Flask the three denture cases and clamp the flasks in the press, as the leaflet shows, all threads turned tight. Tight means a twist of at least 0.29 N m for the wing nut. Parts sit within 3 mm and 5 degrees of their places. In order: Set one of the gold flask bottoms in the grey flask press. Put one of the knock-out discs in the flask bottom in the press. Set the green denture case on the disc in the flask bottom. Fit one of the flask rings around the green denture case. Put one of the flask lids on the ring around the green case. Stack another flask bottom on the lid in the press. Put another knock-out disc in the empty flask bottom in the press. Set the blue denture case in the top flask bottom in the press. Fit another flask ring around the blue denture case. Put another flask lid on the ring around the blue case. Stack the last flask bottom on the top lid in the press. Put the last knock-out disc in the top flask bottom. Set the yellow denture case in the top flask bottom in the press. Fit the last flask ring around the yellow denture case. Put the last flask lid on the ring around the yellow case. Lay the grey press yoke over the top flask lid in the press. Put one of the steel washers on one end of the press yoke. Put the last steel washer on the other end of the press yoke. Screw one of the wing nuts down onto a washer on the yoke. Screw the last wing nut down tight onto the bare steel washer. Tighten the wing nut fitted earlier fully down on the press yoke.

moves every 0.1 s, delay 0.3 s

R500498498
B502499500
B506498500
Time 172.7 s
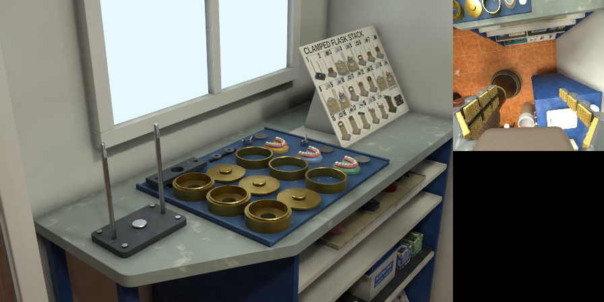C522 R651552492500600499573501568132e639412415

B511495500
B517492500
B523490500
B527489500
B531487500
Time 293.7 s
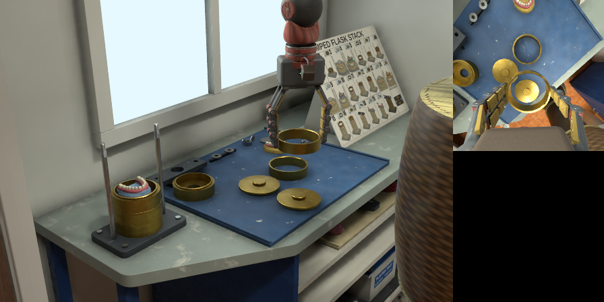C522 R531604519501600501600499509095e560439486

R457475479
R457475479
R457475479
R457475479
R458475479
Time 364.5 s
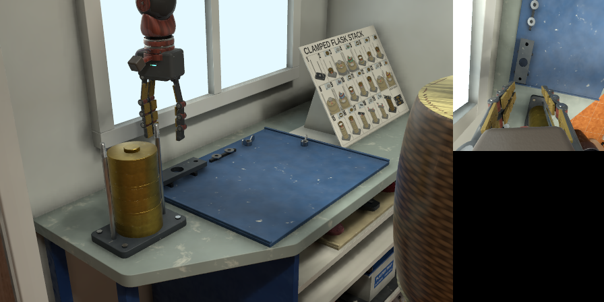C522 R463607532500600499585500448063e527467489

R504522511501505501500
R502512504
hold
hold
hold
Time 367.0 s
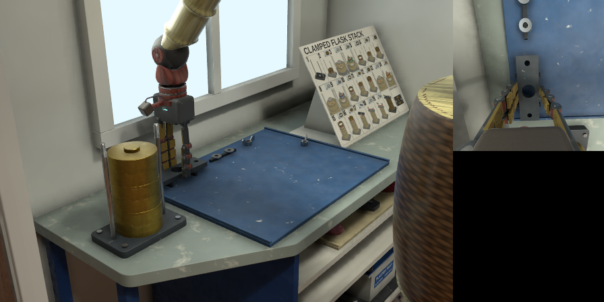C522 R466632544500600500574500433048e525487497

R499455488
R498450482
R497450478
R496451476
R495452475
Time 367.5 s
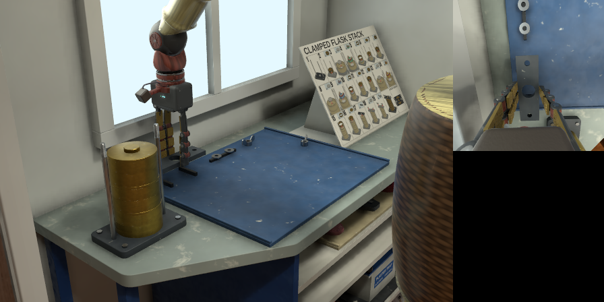C522 R465619540499600500574501433048e527473492

R495453473
R496455472
R495457468
R494460465
R493465460
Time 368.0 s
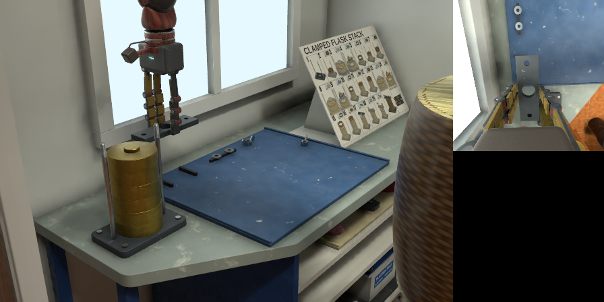C522 R462595527500600500574501433048e530454481

R492471456
R491481453
R490489452499501500500
R492498454
R492502459
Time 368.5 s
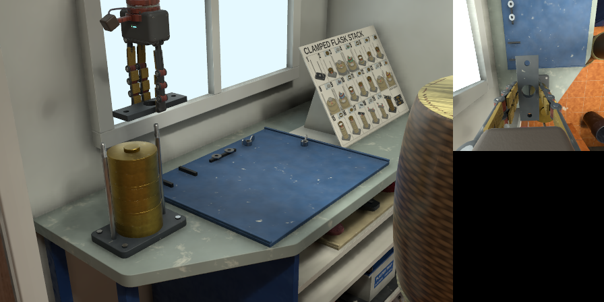C522 R457578506500600501574500433048e532442467

R496506471
R499506484
R501503494
hold
hold
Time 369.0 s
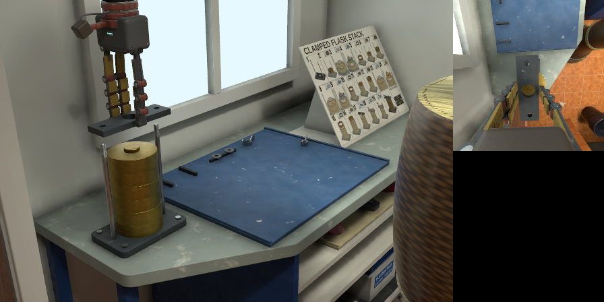C522 R452580486500600500574500432048e529443458

hold
hold
hold
hold
R502496500
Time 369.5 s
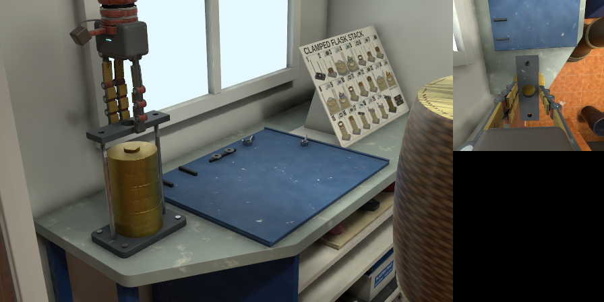C522 R451581485500600500574500432048e529443458

hold
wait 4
R501500500
R502505500500499500500
R502508500
R502507500
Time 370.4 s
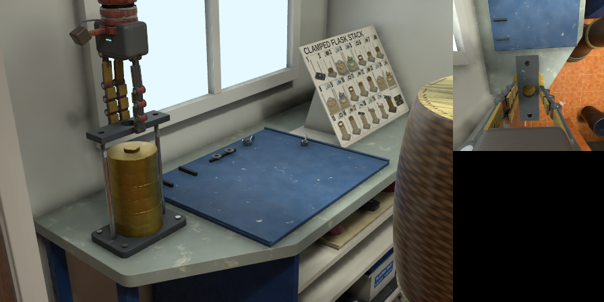C522 R451581485500600500574500432048e529443458

R502506500
R502506499
R502506500
R501506500
R501505500
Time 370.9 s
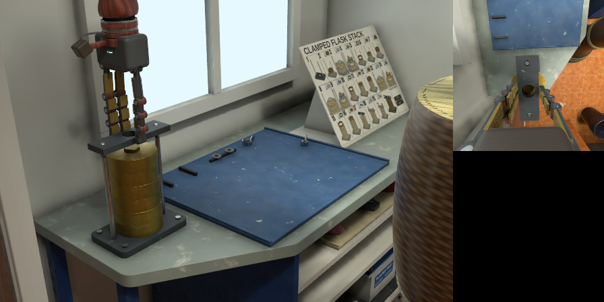C522 R451587485500600500574499433048e526446459

R501504500
R502501500
R502498500
hold
hold
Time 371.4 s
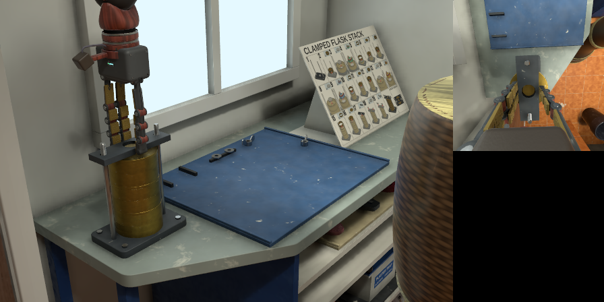C522 R451592485500600500574500433048e525449460

R502498500500500500510
hold
hold
hold
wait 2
R502494500
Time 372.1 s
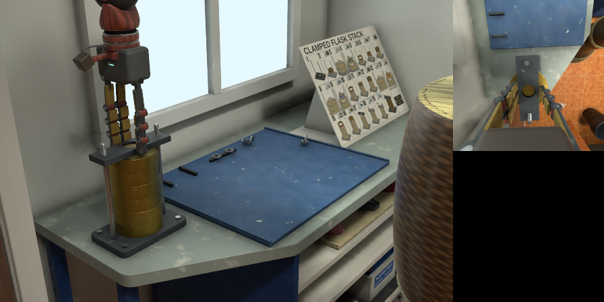C522 R451592485500600500574500433054e525449460

R502486500
R504475505500500501481
R507466512
R512467523500500500500
R517479535
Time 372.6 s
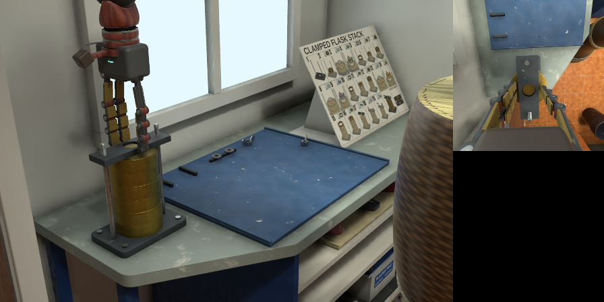C522 R451588485500600500574500433058e527446459

R519494543
R519505546
R519513545
R519518543
R519521542
